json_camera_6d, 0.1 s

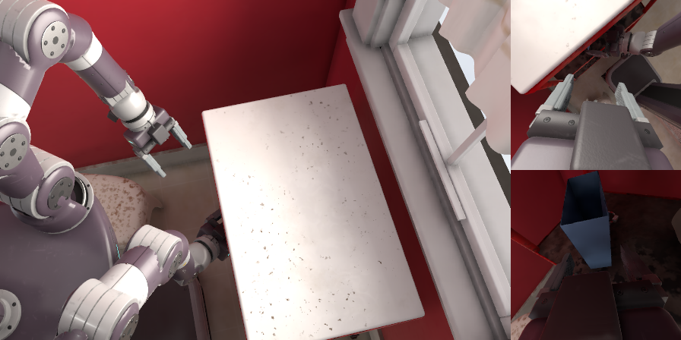R -40 136 1241, 59 -43 69, 74 63 -24, 88. L -191 -30 1059, 38 60 70, -61 74 -30, 79. Camera 1784, 0 -38 -92
{"right": {"position": [-0.040, 0.136, 1.241], "rotation": [0.329, -0.648, -0.687, 0.741, 0.628, -0.237], "gripper": 0.088}, "left": {"position": [-0.191, -0.030, 1.059], "rotation": [0.698, 0.315, -0.643, -0.608, 0.735, -0.300], "gripper": 0.079}}

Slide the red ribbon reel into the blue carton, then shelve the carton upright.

{"right": {"position": [-0.060, 0.156, 1.227], "rotation": [0.299, -0.670, -0.679, 0.787, 0.576, -0.221], "gripper": 0.088}, "left": {"position": [-0.191, -0.030, 1.059], "rotation": [0.698, 0.315, -0.643, -0.608, 0.736, -0.300], "gripper": 0.079}}
